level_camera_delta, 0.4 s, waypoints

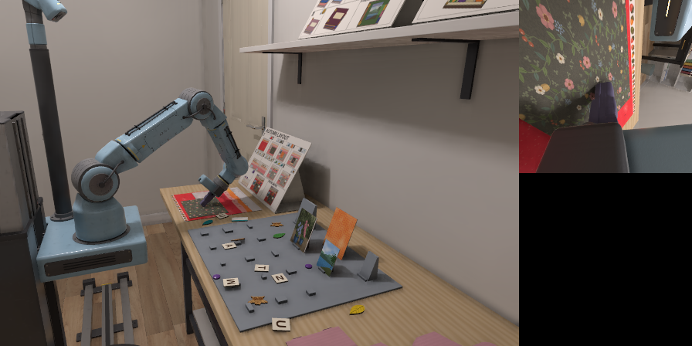R -221 521 1374, -66 70 -27, -65 -71 -26, 0. Base. Camera 541, 0 28 96, 100 0 0

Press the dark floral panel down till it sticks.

R500495500500500499511
